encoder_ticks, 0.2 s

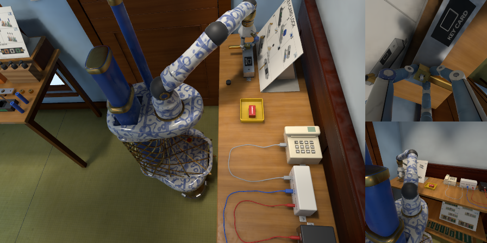R joints -20 53 46 70 -37 72 -113, 467 399 61, -1 0 -100, -100 4 1, 25, tips 0 -27 146, 14 8 145, -15 9 145. Torso joints 466. Base. Camera 362 -739 1097, -18 52 -84, 98 8 -16
1820,2650,2569,2848,1629,2864,767,25,0,-27,146,14,8,145,-15,9,145,466,0,0,2048

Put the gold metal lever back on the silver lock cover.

1819,2653,2568,2847,1629,2864,767,11,0,-24,145,12,6,144,-13,7,144,466,0,0,2048
